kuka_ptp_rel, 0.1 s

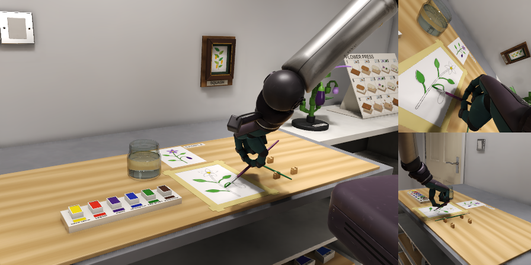R joints 15 44 59 127 67 -55 -83, 441 180 49, 11 -25 -96, 94 33 2, 0, tips 17 37 106, 19 53 109, 7 44 65, -10 42 58, -21 40 53. Torso joints 697. Base. Camera -306 469 359, 94 -20 -28, -19 -98 4

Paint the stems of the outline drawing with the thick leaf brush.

PTP_REL {A1 0.79, A2 -0.40, A3 0.99, A4 1.05, A5 0.14, A6 -0.41, A7 0.30}
GRIP(0.5)
